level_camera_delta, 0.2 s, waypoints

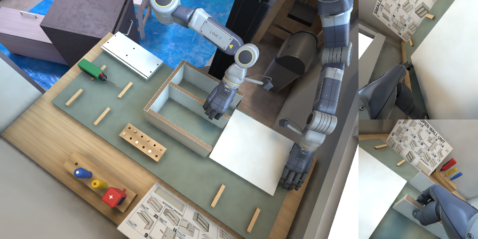R 196 706 298, 0 100 0, -53 0 -85, 10, tips 15 35 124, 20 60 125, 4 60 125, -13 60 122, -28 60 109. L 494 810 113, 22 97 -13, 49 1 87, 96, tips 15 36 106, 21 -130 108, 4 -131 109, -13 -131 105, -31 -125 83. Base. Camera 840, 7 93 35, 100 -7 0

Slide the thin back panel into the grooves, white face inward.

R500498500500501500490t503531485i500483493m501491496r500494498l500498500 L499500500500500500500t500500500i501500499m500500500r500500500l500500500 B500500500
